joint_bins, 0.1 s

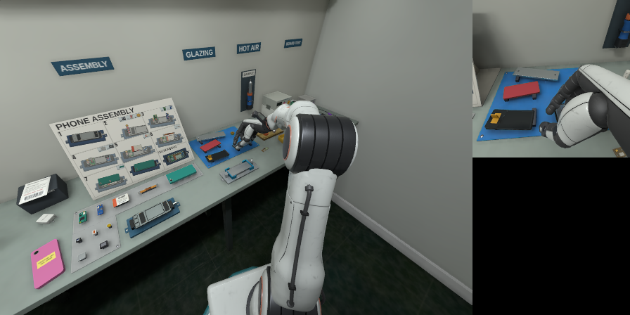R joints 25 20 95 40 61 -59, 696 -74 68, 2 58 -82, 100 -4 -1, 6, tips 22 47 176, 23 86 178, 9 62 105, -14 57 94, -30 55 84. Torso joints 329. Camera 23 131 581, 73 -22 -65, -29 -96 0

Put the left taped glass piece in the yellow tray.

120 126 131 130 124 131 11 128 128 128 128 128 128 128 128 128 128 128 128 128 128 128 128
